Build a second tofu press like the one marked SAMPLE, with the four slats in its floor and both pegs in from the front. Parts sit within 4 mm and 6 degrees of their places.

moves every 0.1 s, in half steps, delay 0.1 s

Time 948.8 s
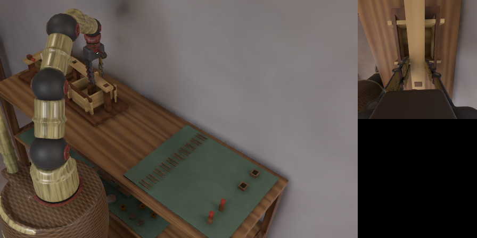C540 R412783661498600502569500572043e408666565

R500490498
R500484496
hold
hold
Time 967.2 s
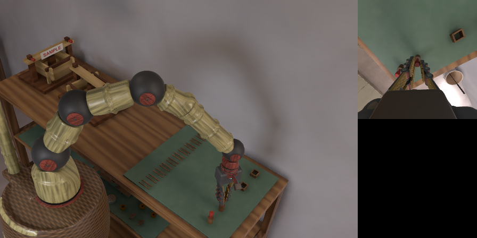C540 R562810500500600500594500535015e484672494

R446432539494492499500
R428454555489484495500
R420476567485478494500
R414490569483476492500
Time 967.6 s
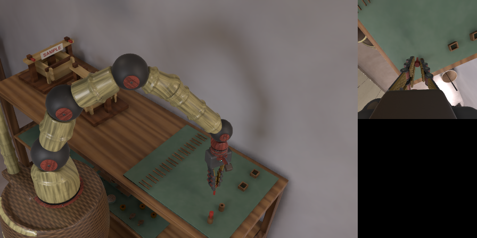C540 R550798510504600494590499543015e472661498

R412492570483474492500
R412492570483474492500
R412494568485476490500
R412496570485476490500
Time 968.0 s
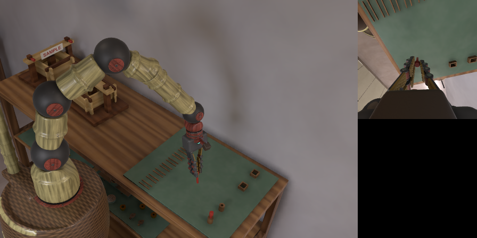C540 R532797525514597482581500559015e457654508

R412494570487474490500
R412494570486474488500
R412494570486476488500
R412494570488476487500
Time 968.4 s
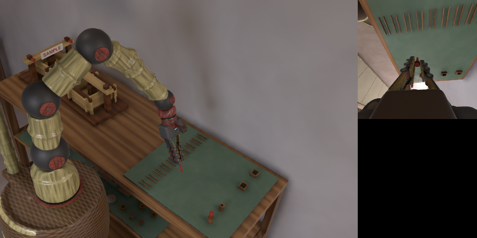C540 R513796540527593475568500573015e443651515

R414496569490474487500
R414496569490474485500
R414496569490476485500
R414496569490476485500
